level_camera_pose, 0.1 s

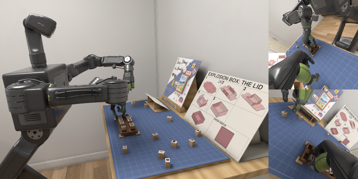R -109 405 972, 0 100 -1, 98 0 20, 9, tips 15 29 124, 16 63 125, 7 44 68, -10 42 60, -22 40 54. L -71 331 1165, 0 100 -1, 10 1 100, 22, tips 15 -21 124, 15 -73 126, 7 -44 74, -10 -41 66, -21 -39 59. Base. Camera 456, -2 26 97, 100 7 0
R473601493500600499598500520009t500500500i500500500m500500500r500500500l500500500 L482583541500600499510501600022t500500500i500500500m500500500r500500500l500500500 B500500500

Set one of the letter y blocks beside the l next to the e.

Rt500499500i500501501m500500498r500500499l500501499 L482583541500600500510500600022t500501500i500499500
